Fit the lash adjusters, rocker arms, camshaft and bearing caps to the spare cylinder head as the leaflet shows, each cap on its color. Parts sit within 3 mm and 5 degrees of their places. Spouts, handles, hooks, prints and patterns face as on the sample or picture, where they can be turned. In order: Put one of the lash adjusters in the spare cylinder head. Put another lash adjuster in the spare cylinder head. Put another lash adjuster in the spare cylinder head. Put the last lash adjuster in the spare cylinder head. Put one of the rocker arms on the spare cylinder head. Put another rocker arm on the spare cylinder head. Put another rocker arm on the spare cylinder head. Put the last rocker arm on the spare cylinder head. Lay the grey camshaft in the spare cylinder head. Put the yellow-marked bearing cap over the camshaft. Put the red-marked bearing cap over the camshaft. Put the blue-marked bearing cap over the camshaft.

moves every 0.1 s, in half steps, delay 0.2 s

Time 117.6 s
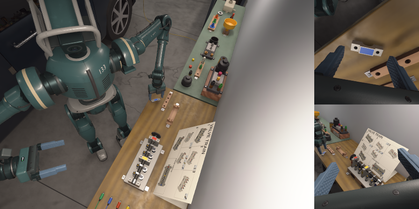C557 R433663296591518537541462417110e326683313 L520761428503599486594501533079e523654488

L501530499e535510473
L500524500e527508477
L500516500e517508483
L499508499e509506492
hold
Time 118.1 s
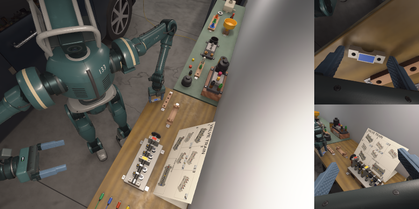C557 R433663296591518537541462417110e326683313 L520768428503599487594501533079e530656482

hold
L500500500501500499460
L500500500500500500460
L500500500500500500460
L501500501500500500460
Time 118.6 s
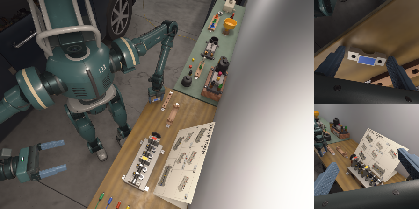C557 R433663296591518537541462417110e326683313 L520769427504599487594501533068e531657482

L500500500500500500490
L500500500500500500490
L500500500500500500490
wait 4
L502480496
L505456485500502500500
L510436458500508500500
